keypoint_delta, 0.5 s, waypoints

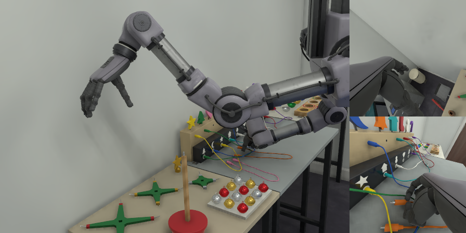R 285 788 1673, -38 90 23, 54 2 84, 0, tips 14 38 108, 21 52 110, 5 45 62, -12 42 56, -28 40 51. L -196 309 967, 5 99 -9, 90 -1 44, 96, tips 15 12 123, 26 -105 124, 5 -106 125, -16 -106 122, -40 -102 103. Base. Camera 806, -2 34 94, 100 6 0

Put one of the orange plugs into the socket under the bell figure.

R491422530515507500527508502t502508496i499492495m500500500r500501500l500500500 L500500500 B500500500
